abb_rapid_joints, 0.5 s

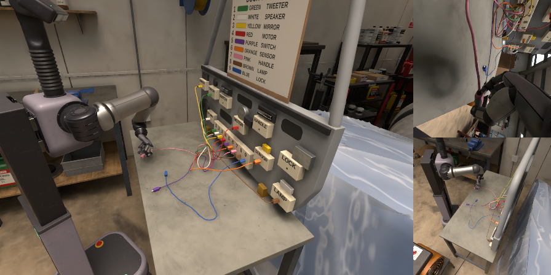R joints 99 -1 44 89 -63 -99 134, 334 -56 46, -66 -21 -72, 29 -96 1, 4, tips 15 27 91, 15 49 92, 5 38 53, -8 36 48. Torso joints 806. Base. Camera -179 -885 673, 69 55 -48, 63 -77 3
MoveAbsJ [99.2,-1.0,44.4,89.1,-63.2,-99.0,133.8], vmax, fine, tool0;
g_MoveTo 3.7;
Set_thumb [14.7,26.9,90.6];
Set_index [15.2,48.9,92.2];
Set_middle [5.2,37.6,53.2];
Set_ring [-8.3,35.6,47.6];
Set_torso [806.0];
Set_base [0.0,0.0,0.0];

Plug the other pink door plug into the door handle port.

MoveAbsJ [106.6,-1.1,44.2,93.1,-58.2,-99.2,132.6], vmax, fine, tool0;
g_MoveTo 0.0;
Set_thumb [17.6,49.4,76.0];
Set_index [20.4,27.8,75.6];
Set_middle [5.2,37.6,53.1];
Set_ring [-8.3,34.8,48.3];
Set_base [0.2,0.0,0.0];
